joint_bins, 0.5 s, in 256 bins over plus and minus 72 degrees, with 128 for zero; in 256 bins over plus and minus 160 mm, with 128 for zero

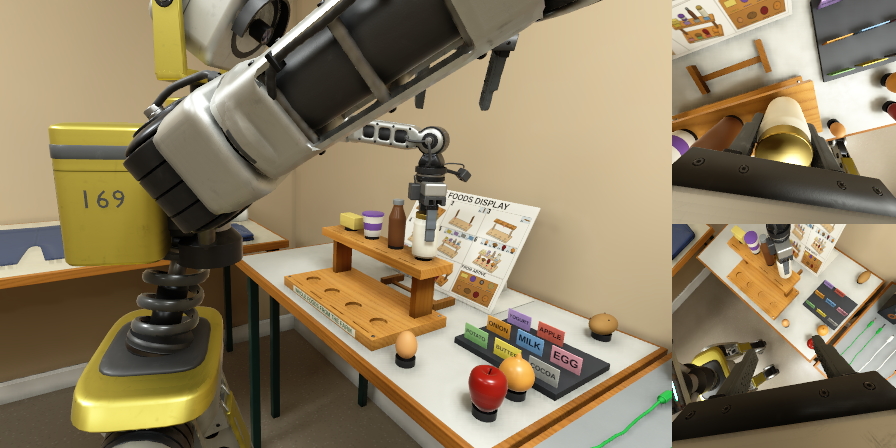R joints 127 40 -84 105 -52 80 -2, 363 -51 498, 13 48 -87, 97 -26 0, 76. L joints 101 50 -104 89 -83 84 29, 491 275 221, 0 0 -100, -17 -99 0, 57. Torso joints 450. Base. Camera 88 -593 462, 21 95 -24, 98 -21 3

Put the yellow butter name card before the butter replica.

128 128 128 128 128 128 128 177 130 128 129 128 129 131 128 171 128 128 128 128
